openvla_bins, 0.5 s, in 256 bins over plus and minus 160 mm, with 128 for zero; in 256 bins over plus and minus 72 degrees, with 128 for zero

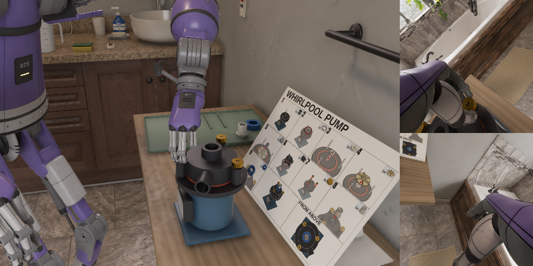R -289 151 525, -1 89 45, 89 21 -40, 96, tips 15 -12 123, 21 106 124, 4 106 125, -13 107 122. L -41 45 778, 0 89 45, 11 -45 89, 23, tips 15 -26 124, 23 -64 125, 6 -63 125, -10 -43 56. Base. Camera 596, 1 -89 -45

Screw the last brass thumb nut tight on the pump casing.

128 128 128 128 128 128 255 128 128 128 128 128 128 128 128 128 128 128 128 128 128 129 129 100 115 75 127 130 128 128 126 128 128 125 128 128 129 132 128 128 128
